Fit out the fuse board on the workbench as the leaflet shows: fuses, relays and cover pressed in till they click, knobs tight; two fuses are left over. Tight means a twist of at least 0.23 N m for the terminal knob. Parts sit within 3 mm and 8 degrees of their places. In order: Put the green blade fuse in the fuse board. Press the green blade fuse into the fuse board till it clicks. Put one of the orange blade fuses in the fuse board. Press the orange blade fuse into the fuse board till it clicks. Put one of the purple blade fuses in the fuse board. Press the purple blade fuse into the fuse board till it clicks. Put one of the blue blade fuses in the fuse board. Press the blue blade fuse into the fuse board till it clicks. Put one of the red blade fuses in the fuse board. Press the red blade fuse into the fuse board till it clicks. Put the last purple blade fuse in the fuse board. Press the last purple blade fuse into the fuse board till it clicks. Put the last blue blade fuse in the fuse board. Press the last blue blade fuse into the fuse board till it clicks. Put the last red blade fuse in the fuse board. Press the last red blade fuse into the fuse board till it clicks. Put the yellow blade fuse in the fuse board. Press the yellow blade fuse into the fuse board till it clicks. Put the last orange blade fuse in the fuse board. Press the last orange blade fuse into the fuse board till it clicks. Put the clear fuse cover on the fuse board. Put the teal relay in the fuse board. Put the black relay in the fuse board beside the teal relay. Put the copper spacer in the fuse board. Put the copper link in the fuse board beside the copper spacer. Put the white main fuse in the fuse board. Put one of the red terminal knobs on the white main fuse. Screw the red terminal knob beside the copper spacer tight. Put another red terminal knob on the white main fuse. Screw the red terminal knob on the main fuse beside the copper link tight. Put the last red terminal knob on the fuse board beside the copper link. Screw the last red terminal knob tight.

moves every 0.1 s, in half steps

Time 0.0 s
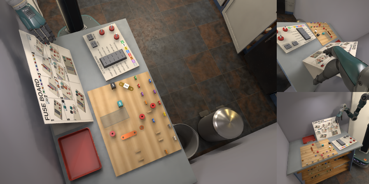C571 R412709389501600500573499431096t515488623i521606624m504606625r487607622l472604602e371717458

R500498503
B501502500
B504509500
B508518500
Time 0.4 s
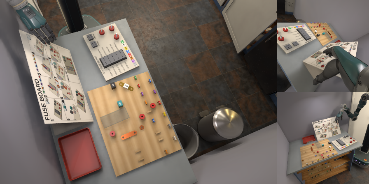C571 R413709389501600500573499431096t515488623i521606624m504606625r487607622l472604602e372716459

B512527500
B515536500
B518543500
B521550500
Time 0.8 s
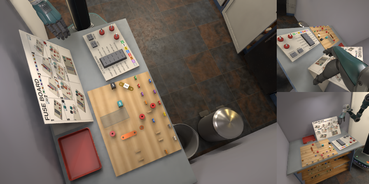C571 R430709397501600500573499431096t515488623i521606624m504606625r487607622l472604602e387717465

R501500502 B524555500
B526559500
B527562500
B527564500
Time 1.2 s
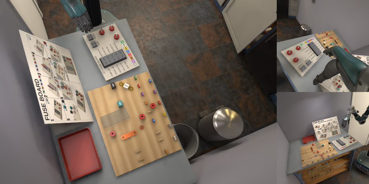C571 R455709408501600500573499431096t515488623i521606624m504606625r487607622l472604602e411717476

B528565499
B528565499
B527563500
B525560500
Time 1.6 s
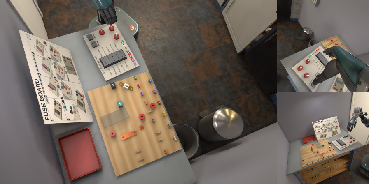C571 R482709420500600500573499431096t515488623i521606624m504606625r487607622l472604602e438717488

B524555500
B522550500
B519543500
B515536500
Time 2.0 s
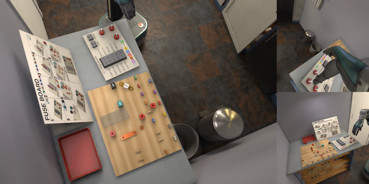C571 R503709428500600500573499431096t515488623i521606624m504606625r487607622l472604602e460716497

B512527500
B508519500
B504510500
B502504499
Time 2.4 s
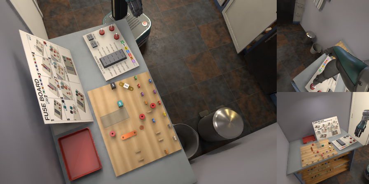C571 R510709432500600500573499431096t515488623i521606624m504606625r487607622l472604602e469716501

B504502495
B509504490
B515507485
B520510481
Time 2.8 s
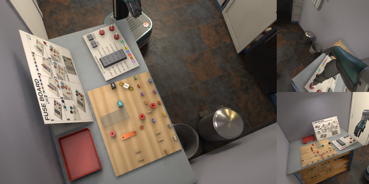C571 R509709430501600500570499429096t515488623i521606624m504606625r487607622l472604602e471717501

B525513476
B530515471
B534517466
B538518462
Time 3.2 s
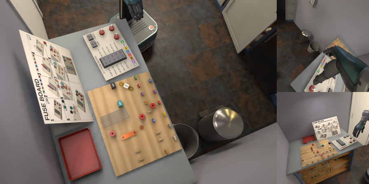C571 R512709426501600500564499423096t515488623i521606624m504606625r487607622l472604602e479717500

B542519458
B546521454
B550523451
B553524448
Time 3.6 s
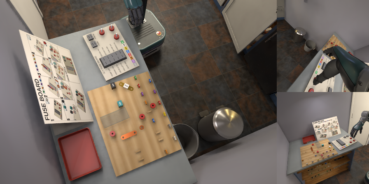C571 R513709420501600499552499415096t515488623i521606624m504606625r487607622l472604602e490717498

B555525445
B558526443
B560527441
B562528439
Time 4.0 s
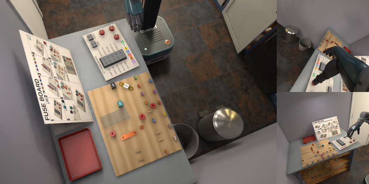C571 R514709411500600499537499407096t515488623i521606624m504606625r487607622l472604602e505717492

B563528438
B564528437
B564528437
B564528437
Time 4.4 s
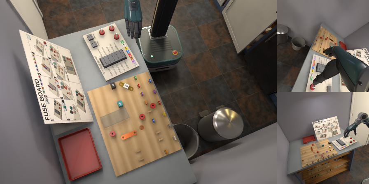C571 R514709402500600499519499402096t515488623i521606624m504606625r487607622l472604602e519717484

B563528437
B563528438
B561528439
B560527441
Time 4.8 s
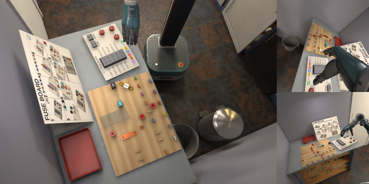C571 R512709393500600499501499400096t515488623i521606624m504606625r487607622l472604602e532717473

B557526443
B555525446
B552524449
B549522452
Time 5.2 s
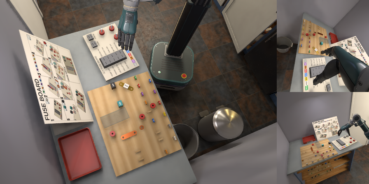C571 R508709386500600499485499401096t515488623i521606624m504606625r487607622l472604602e541717461

B545521455
B541519458
B537518462
B533516467
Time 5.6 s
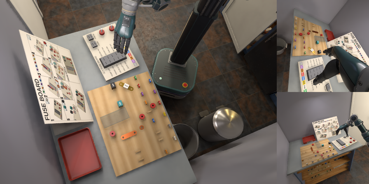C571 R505709381500600499474499404096t515488623i521606624m504606625r487607622l472604602e547717451

B529514472
B524511477
B519509481
B513507486
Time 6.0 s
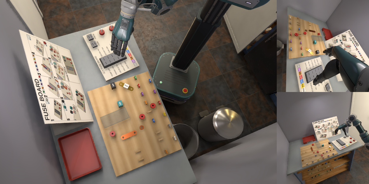C571 R503709378500600499467499405096t515488623i521606624m504606625r487607622l472604602e550717445

B508505491
hold
hold
hold
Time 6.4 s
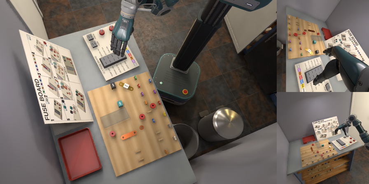C571 R503709379500600499466499406096t515488623i521606624m504606625r487607622l472604602e550717444

hold
hold
hold
hold
hold
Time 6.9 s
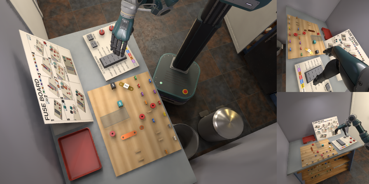C571 R503709378500600499466499406096t515488623i521606624m504606625r487607622l472604602e550717444

E499500
E485501
E457502
E422503
E392504
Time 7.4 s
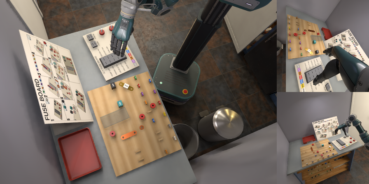C571 R503709378500600499466499406096t515488623i521606624m504606625r487607622l472604602e550717444

E375505
E374505
E391504
E423503
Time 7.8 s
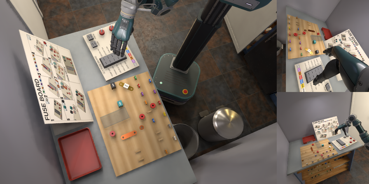C571 R503709378500600499466499406096t515488623i521606624m504606625r487607622l472604602e550717444

hold
hold
hold
hold
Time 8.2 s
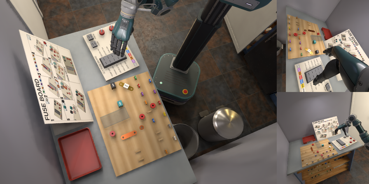C571 R503709378500600499466499406096t515488623i521606624m504606625r487607622l472604602e550717444

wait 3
Rm500499500
Ri498500500m500485500r500492501l500499501
Ri496500500m500453485r500462496l502480507
Ri495500500m501446465r502438471l505448498
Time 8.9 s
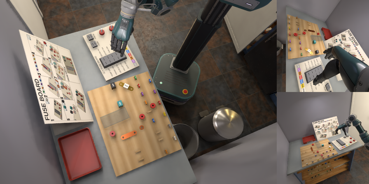C571 R503709378500600499466499406085t515488623i518605624m504571617r487579621l473590608e550717444

Rm502460454r502448450l507438471
Ri498500500m502484466r503476452l505461452
Rl502488465
Rm501499495l500501484
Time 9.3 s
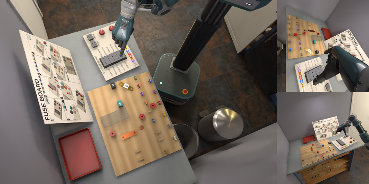C571 R503709378500600499466499406072t515488623i515605624m506544576r490540567l479538564e550717444

Rr500500498
R499494493t500505501i500495501l500501497e487494502
R493486478500504500500t500511502i500489502e466486505
R490476459500510500500t500512501i500488501e444476502
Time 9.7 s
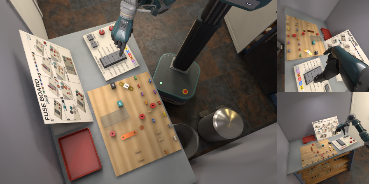C571 R502707375500600499465500406060t515496625i515597626m507544575r490540566l478539560e547715444

R490466442500518500500t500512500i500487500e431470488
R499454429499524502500t500510500i500489500e433470460
R514444419499528502500t500511500i500488500e425460449
R527438415499532502500t500512500i500488500e412444449
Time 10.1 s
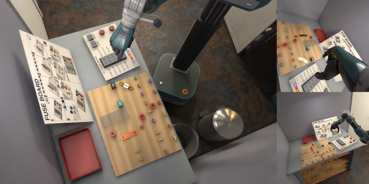C571 R502697359500600500449500414038t515510625i515581626m507544575r490540566l478539560e532708437

R535436417499532502500t500510500i500488500e407428444
R540440424500530500500t500509500i500488500e417424438
R541444431498528499500t500509500i500488500e432422432
R538452441498526499500t500509500i500494500e448430436
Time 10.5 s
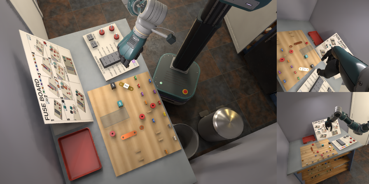C571 R510685343500600500431500427018t515522625i515566626m507544575r490540566l478539560e515692423

R533458452498522499500t500511500i500494500e463438442
R525466461500514500500t500504499i500494499m500500499r500500499l501500499e475450453
R520474470500508500500t501516495i503480494m500500497r500500497l501500498e481460467
R514484482t500503500i500499500m499500500r499500500l501500500e487474482
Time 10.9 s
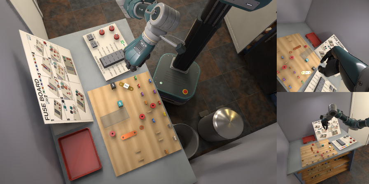C571 R514679335500600501424500435000t516535622i517552623m507544573r490540565l479539559e509681412

R508492493t501508498i501494498m500500499r500500499l500500499e493488496
Rt499494502i498510503m500500501r500500501l500500501
Rt500497501
Rt499496502r500500501
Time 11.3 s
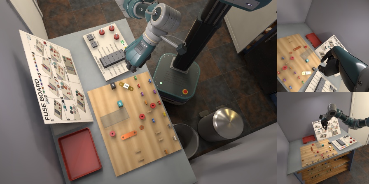C571 R515679335500600500424500435005t515532624i516561625m506544574r490540566l479539560e508679411

hold
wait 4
R507498504
hold
hold
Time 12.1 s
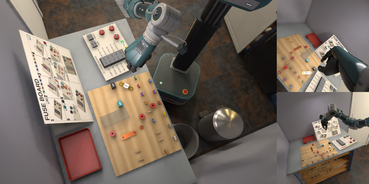C571 R515679335500600500424500435006t515532625i515562626m506544574r490540566l479539560e508679411

hold
R503510506e490492519
R505526512499502502500e483488536
R508544520499506502500e479484552
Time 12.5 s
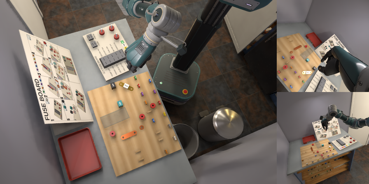C571 R515681336500600500424500435006t515532625i515562626m506544574r490540566l479539560e506678415

R509560525497508501500e487494559
R511578531497512501500e497510562
R513590536497514501500
R513598539499514502500
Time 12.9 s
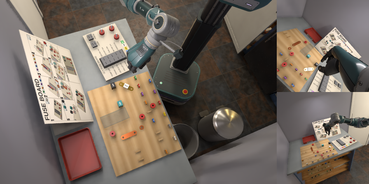C571 R517697342499600499419499441006t515532625i515562626m506544574r490540566l479539560e505680427

R513600539499514502500
R513600539498516504500
R513600539498516504500
R514600537499514502500
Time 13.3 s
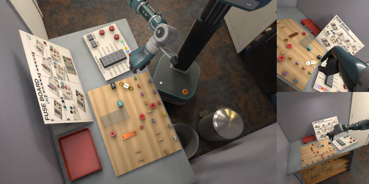C571 R519719350497600498413497451006t515532625i515562626m506544574r490540566l479539560e509685438

R513596534497514501500
R510588528499514502500
R509580518499512502500
R504568509498510504500
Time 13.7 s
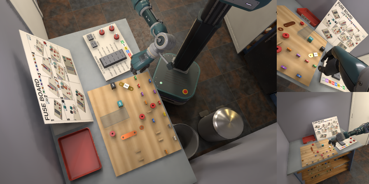C571 R520738356496600498409496459006t515532625i515562626m506544574r490540566l479539560e514691444

R504556505499508502500
R504540502
R504526500500502500500
R502514501
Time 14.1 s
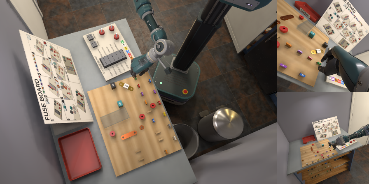C571 R521748356495600498407495463006t515532625i515562626m506544574r490540566l479539560e518695444

hold
hold
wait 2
R498508499
R494516499
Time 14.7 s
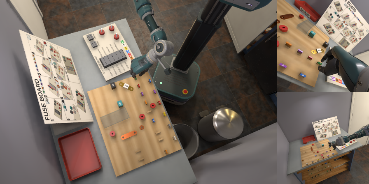C571 R520749356495600498407495463006t515532625i515562626m506544574r490540566l479539560e518696445

R494518499
R496514500
R497508501
R502502501
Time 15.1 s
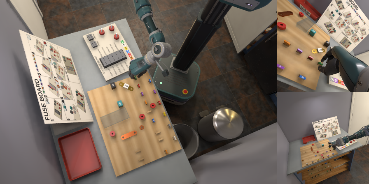C571 R519752356495600498407495463006t515532625i515562626m506544574r490540566l479539560e519696445

hold
hold
Rt500507500i501494500
hold
Rt500507500i501493500
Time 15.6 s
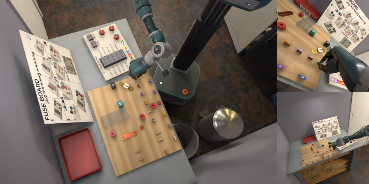C571 R519752356495600498407495463000t515537625i516557626m506544574r490540566l479539560e519696445

Rt500506500i500494500
R502492501t500503499i500496499
R502478501t501507497i501492497m500500498r500500498l500500498
R501460503t501509496i502491496m500500497r500500497
